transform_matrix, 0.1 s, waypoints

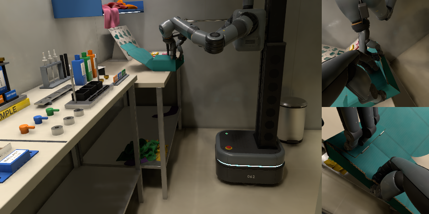R 488 -29 851, -28 3 -96, 96 -2 -28, 0, tips 17 42 122, 24 56 124, 6 56 123, -13 54 120. L 518 106 904, 1 -11 -99, 0 99 -11, 56, tips 17 -10 123, 27 -82 124, 6 -84 125, -16 -84 121. Base. Camera 285 1884 1187, 17 -93 -33, -99 -16 -5
right matrix: 0.026 0.958 -0.284 0.488 0.999 -0.018 0.030 -0.029 0.024 -0.285 -0.958 0.851; gripper: 0.000; thumb: 0.017 0.042 0.122; index: 0.024 0.056 0.124; middle: 0.006 0.056 0.123; ring: -0.013 0.054 0.120
left matrix: -1.000 -0.004 0.008 0.518 -0.005 0.994 -0.112 0.106 -0.007 -0.112 -0.994 0.904; gripper: 0.056; thumb: 0.017 -0.010 0.123; index: 0.027 -0.082 0.124; middle: 0.006 -0.084 0.125; ring: -0.016 -0.084 0.121
base: 0.000 0.000 0.000

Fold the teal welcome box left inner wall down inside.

right matrix: 0.028 0.961 -0.276 0.489 0.999 -0.021 0.028 -0.028 0.021 -0.276 -0.961 0.851; gripper: 0.001; thumb: 0.022 0.074 0.103; index: 0.022 0.035 0.113; middle: 0.006 0.045 0.118; ring: -0.012 0.048 0.118
left matrix: -1.000 -0.013 0.011 0.518 -0.014 0.995 -0.095 0.103 -0.010 -0.095 -0.995 0.899; gripper: 0.058; thumb: 0.017 -0.011 0.123; index: 0.027 -0.086 0.125
